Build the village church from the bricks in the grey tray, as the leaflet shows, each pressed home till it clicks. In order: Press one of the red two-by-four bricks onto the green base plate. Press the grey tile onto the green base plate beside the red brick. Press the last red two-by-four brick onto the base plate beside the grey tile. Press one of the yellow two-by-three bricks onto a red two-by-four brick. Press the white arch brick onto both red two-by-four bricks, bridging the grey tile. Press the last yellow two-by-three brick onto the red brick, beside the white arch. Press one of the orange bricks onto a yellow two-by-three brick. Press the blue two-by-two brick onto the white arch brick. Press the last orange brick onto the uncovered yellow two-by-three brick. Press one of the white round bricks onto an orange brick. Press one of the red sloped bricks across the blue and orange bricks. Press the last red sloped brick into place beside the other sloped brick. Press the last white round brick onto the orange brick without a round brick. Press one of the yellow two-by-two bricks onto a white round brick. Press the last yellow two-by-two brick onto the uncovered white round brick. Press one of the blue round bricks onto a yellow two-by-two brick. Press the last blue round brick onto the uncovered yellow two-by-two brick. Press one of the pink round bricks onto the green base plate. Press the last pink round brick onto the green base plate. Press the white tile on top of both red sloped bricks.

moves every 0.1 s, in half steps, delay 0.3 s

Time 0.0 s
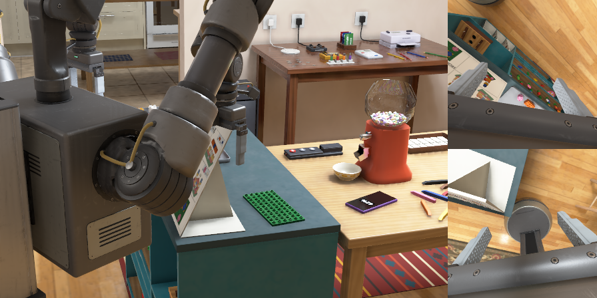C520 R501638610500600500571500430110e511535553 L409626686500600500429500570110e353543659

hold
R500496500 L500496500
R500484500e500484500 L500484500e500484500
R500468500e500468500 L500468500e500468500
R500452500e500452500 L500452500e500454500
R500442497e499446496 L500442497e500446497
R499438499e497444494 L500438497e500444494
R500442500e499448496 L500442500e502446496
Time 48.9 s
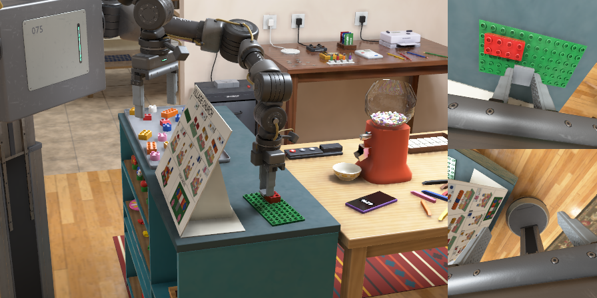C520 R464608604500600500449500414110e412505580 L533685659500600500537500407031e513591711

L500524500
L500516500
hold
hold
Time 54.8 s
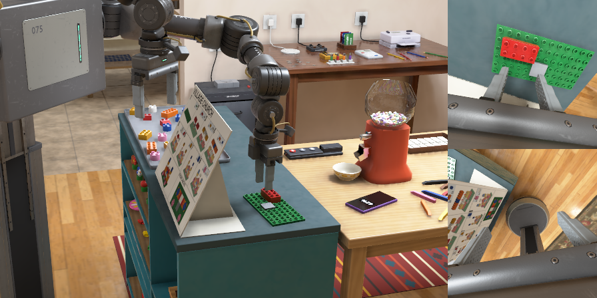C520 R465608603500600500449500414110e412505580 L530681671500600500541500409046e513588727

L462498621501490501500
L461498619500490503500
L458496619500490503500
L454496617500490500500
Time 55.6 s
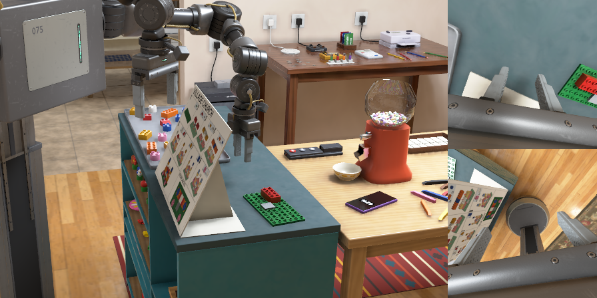C520 R464608604500600500449500414110e412505580 L515679716500600500553500415046e497585771

L431500587500490500500
L437502573500492500500
L443508559500494500500
L458512545
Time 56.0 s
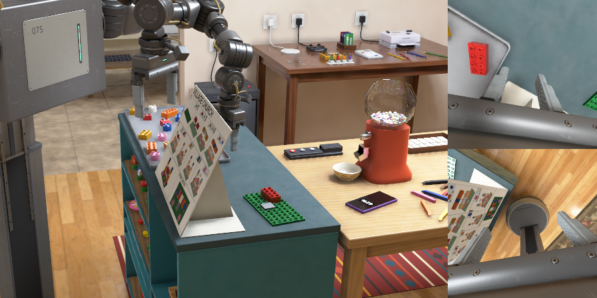C520 R464608604500600500449500414110e412505580 L504679735500600500558500419046e482582787

L469518532500496500500
L481520521
L488522511
L494514505
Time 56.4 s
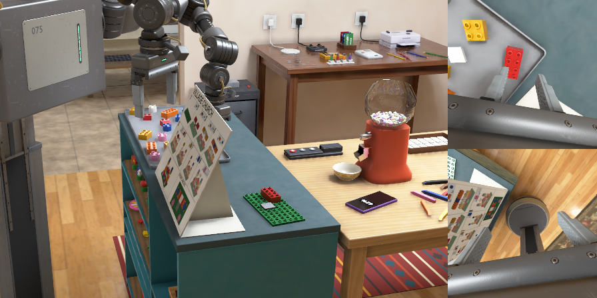C520 R464608604500600500449500414110e412505580 L494680746501600500561500421046e473580795

hold
hold
L500500500
hold
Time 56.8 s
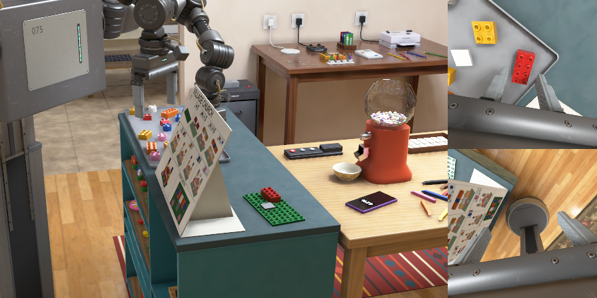C520 R464608604500600500449500414110e412505580 L492684748500600500562500421046e472580795

L500506500
L500518497
L499530496
L500536497
L501534499
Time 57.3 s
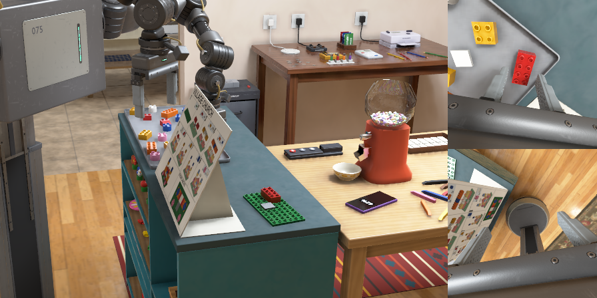C520 R464608604500600500449500414110e412505580 L492685748500600500562500421046e473581795

L500530500
L500520500
L500510500
L499502499
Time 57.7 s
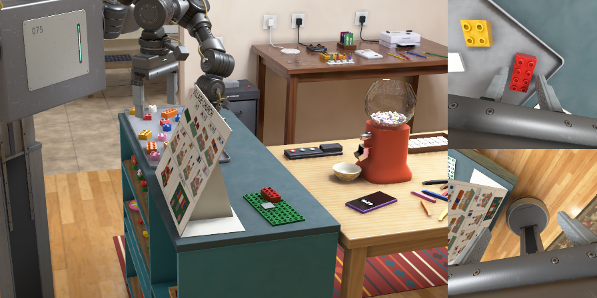C520 R464608604500600500449500414110e412505580 L492692748500600500562500421046e476583793

hold
L499498499500500500460
L500500500500500500460
L500500500500500500460
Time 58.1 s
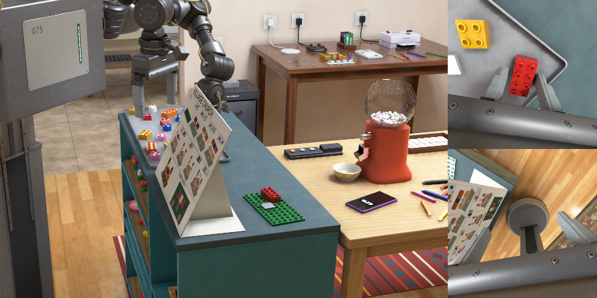C520 R464608604500600500449500414110e412505580 L492693748500600500562500421046e476583792

L500500500500500500460
hold
hold
hold
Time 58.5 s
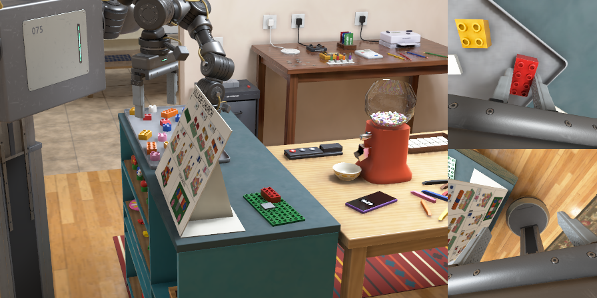C520 R464608604500600500449500414110e412505580 L492693748500600500562500421030e476583792

hold
L500480500
L501462499
L506448495500498500500
L512450486501494501500
L528458471501486501500
L544470456500480500500
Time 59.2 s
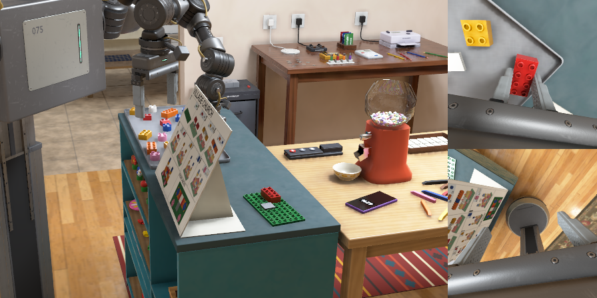C520 R464608604500600500449500414110e412505580 L493687748500600500562500422030e474581794

L563484438500472500500e561510451
L574490424500466500500e574508436
L580494410500460500500
L576498403500458500500
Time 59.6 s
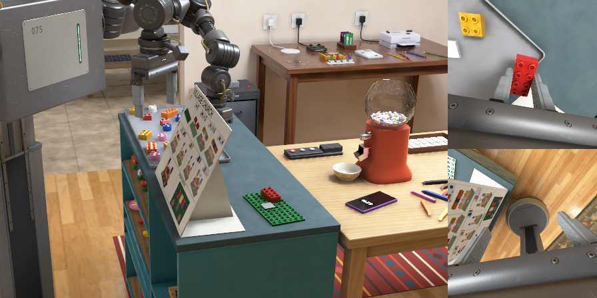C520 R464608604500600500449500414110e412505580 L500681740500600500571500429030e479582790

L570500396501458499500
L564498393501458499500
L558498390501460499500
L556498387500458500500
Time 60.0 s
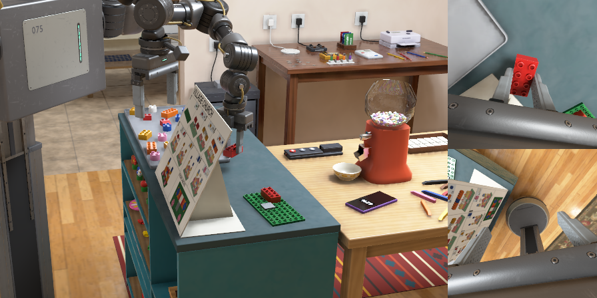C520 R464608604500600500449500414110e412505580 L514681723500600500587500451030e495585774

L551500386500458500500e551512391
L551500386500458500500e544508390
L549500385501460499500e539504384
L546498385501460499500e532496382
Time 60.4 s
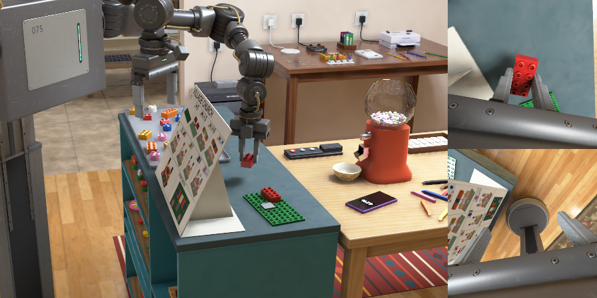C520 R464608604500600500449500414110e412505580 L525680702500600500597500476030e506588754

L543498385500460497500e526494379
L544498384499460499500e518498379
L540502394500462500500
L537502402500466500500
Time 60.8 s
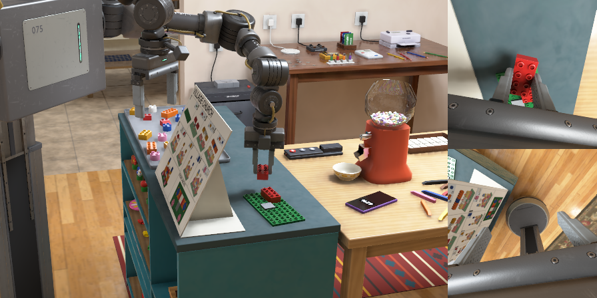C520 R465608604500600500449500414110e412505580 L533680681500600501600500502030e512588731

L531506416500470500500e497500395
L528508427500476497500e493496408
L523510443500480497500
L518512455500484497500
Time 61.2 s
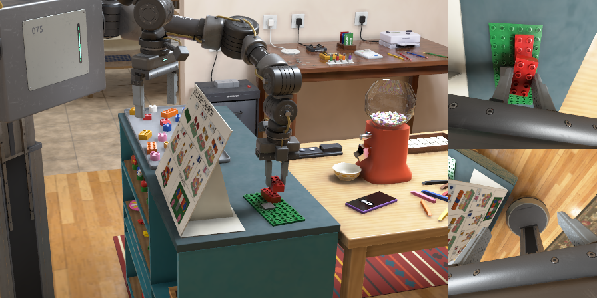C520 R465608604500600500449500414110e412505580 L540681662499600501597501525030e513589710

L512514469500488500500
L509514478500492500500
L506518486
L503522492499498499500
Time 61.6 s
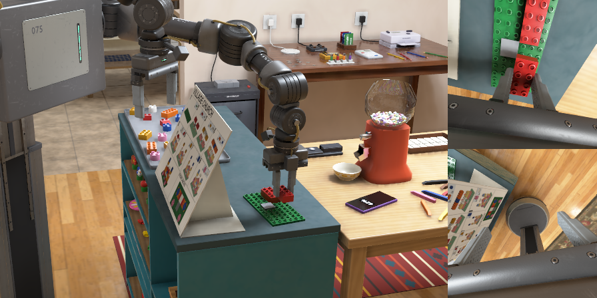C520 R464608604500600500449500414110e412505580 L544683653500600501593500536030e511590697

L501526499
L500524500
L500516500
hold
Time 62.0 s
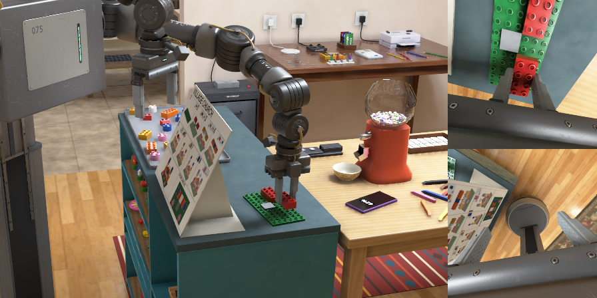C520 R464608604500600500449500414110e412505580 L545687651500600500593500538030e510593693

hold
hold
L501504499
L503508497
